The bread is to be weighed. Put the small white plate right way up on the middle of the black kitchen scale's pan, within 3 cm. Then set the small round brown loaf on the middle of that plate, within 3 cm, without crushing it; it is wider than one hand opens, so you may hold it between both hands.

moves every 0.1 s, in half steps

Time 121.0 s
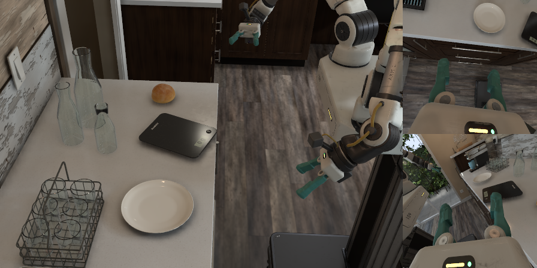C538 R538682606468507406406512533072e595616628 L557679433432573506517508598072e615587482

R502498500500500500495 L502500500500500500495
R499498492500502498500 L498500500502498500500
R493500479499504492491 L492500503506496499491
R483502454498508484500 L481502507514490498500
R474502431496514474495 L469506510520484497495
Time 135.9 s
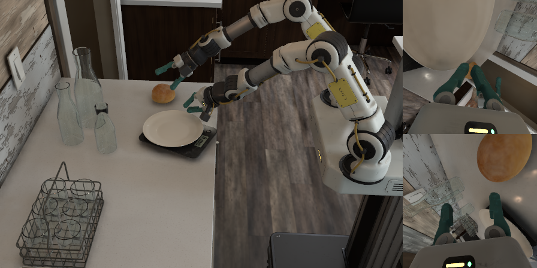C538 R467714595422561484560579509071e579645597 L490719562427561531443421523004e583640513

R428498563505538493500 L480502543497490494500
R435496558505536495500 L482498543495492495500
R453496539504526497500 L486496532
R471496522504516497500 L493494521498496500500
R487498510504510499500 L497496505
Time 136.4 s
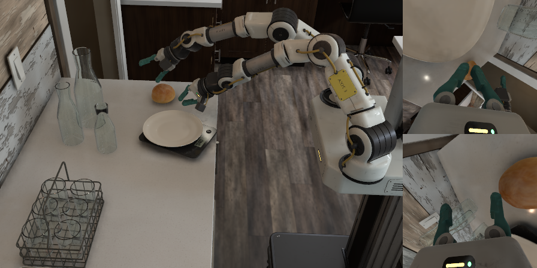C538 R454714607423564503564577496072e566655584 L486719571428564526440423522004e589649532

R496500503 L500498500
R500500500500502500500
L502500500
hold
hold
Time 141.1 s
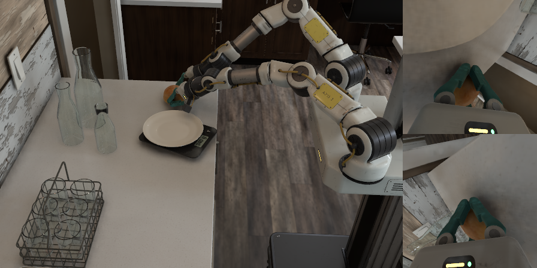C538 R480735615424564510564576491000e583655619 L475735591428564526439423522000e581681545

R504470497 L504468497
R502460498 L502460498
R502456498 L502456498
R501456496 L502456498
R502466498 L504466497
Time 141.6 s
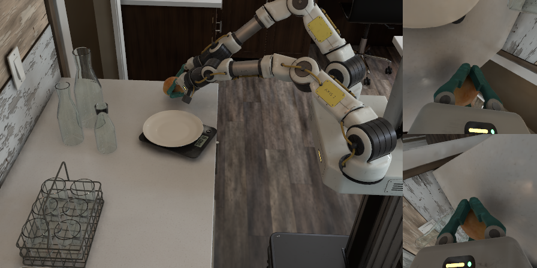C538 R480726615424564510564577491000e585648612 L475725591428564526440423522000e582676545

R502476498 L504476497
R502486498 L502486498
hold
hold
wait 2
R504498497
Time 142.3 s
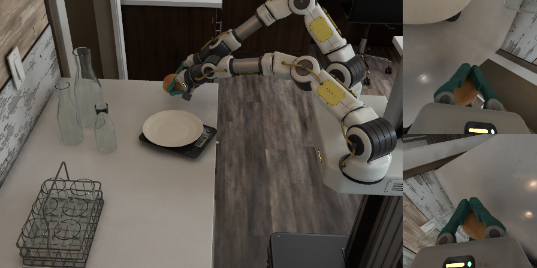C538 R480723615424564510564577491000e585645609 L475723591428564526440423522000e582675544

R503498495 L503496495
hold
hold
hold
R503498492 L503498492
R504496483 L504496483
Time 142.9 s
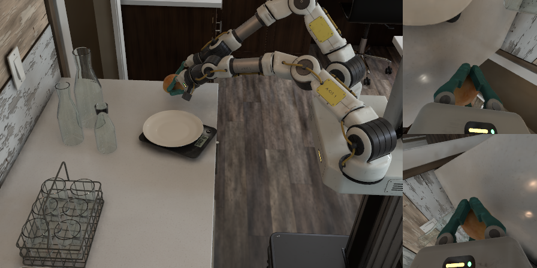C538 R480723615424564510564576491000e585645609 L475723591428564526440423522000e582674544

R503494467 L503492467e506482497
R503492453500498500500 L503492453502498500500e507472493
R503492437500496500500 L505492437
R502492425 L506494424500496500500
R502496415500496500500 L506494414
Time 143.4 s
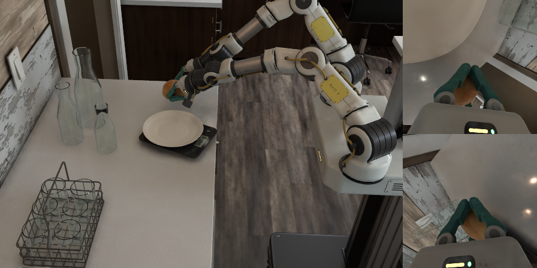C538 R480722604424564509564576492000e584644605 L475722580427564525439423520000e584664541

R503496409500496500500 L505496408500496498500
R503496407500494500500 L505496404500494498500
R503498407 L507500404
R503502407500496502500 L507504406500496500500
R502508411500496502500 L506506410500496500500
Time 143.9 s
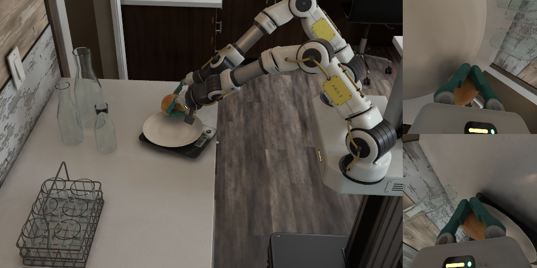C538 R481722578424564506564577495000e581644599 L476722554427564522438423518000e580649524

R503512419500496500500 L505512419500496500500
R502514429500496500500 L504516427
R502520445 L504518445500498500500
R502522459500498500500 L505520461
R503520477500498500500 L503520477
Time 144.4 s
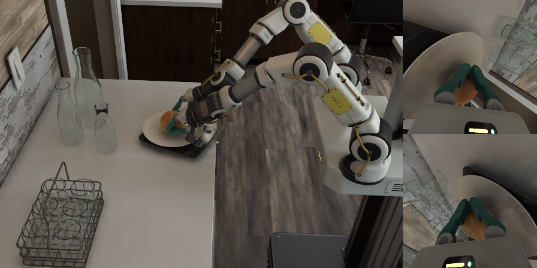C538 R480727562424564504564577496000e574648594 L477727538426564520438423517000e573645505

R503516492 L503518490
R502512498 L504512497
R502506500 L502508500
hold
hold
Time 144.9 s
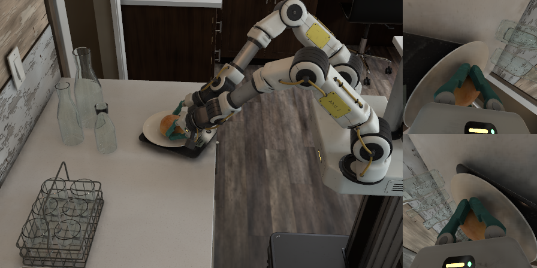C538 R480730561423564504564577497000e573650594 L477730536426564520438423517000e571646503

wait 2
R502500500
L502500502
R502498502
hold
R502498500
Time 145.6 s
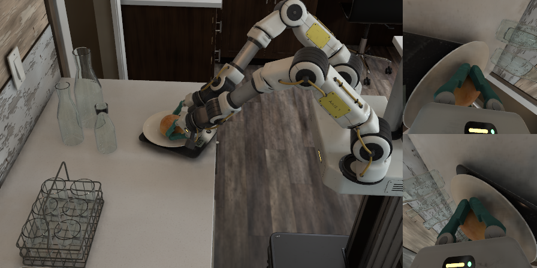C538 R480730561423564504564577497000e573650594 L477730537426564520438423516000e571647503

hold
R502498500500500500508 L502498500500500500508
R503496504 L501496496
R503492508500500500521 L501490492500500500521
R508482515 L504480483
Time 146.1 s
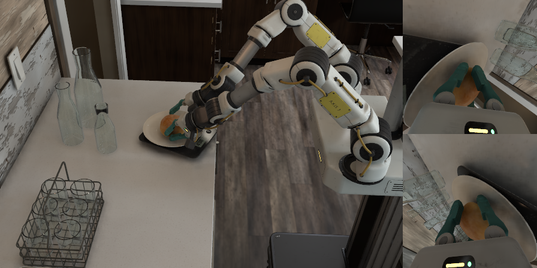C538 R480730562424564503564577497026e573649594 L477730536426564520438424517007e571646503

R515468520500500500519 L509468477500498500538
R527452520 L520452471
R539440519500500500522 L532440469500500500521
R553432519 L545430463
R565426519500500500513 L557428462500500500513
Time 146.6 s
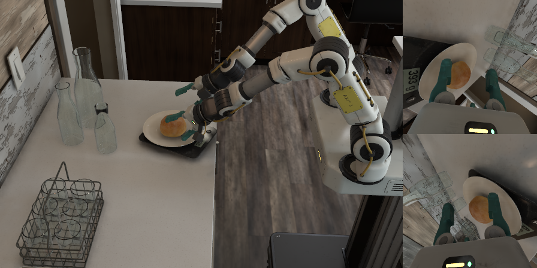C538 R490716567423564503564577497068e586638593 L484715528426564520438423516068e582637499

R571428518 L561428461
R569434517 L559434463
R552450513 L546450471
R535466507 L531468479
R517484504 L515486490
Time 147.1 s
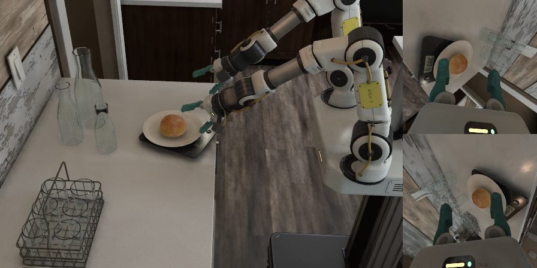C538 R503702570423564503564577497072e607628583 L496702520426564520438423516072e599629496

hold
hold
L502498500
hold
hold
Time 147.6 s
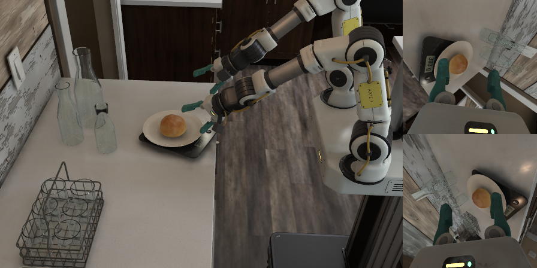C538 R503702571424564503564577497072e608627582 L496702520426564520438424516072e600629496

hold
R504498499 L502496500
hold
hold
hold
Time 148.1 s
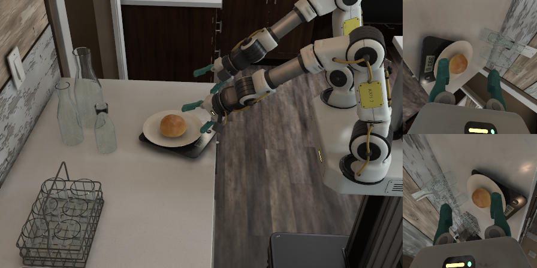C538 R504702571424564503564577497072e609627582 L496702520426564520438424516072e600629496

hold
hold
hold
hold
hold
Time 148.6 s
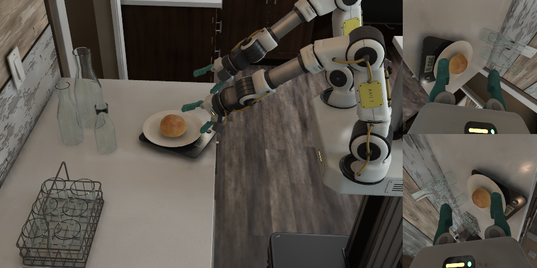C538 R504702571424564503564577497072e609627582 L496702520426564520438424516072e600629496

done
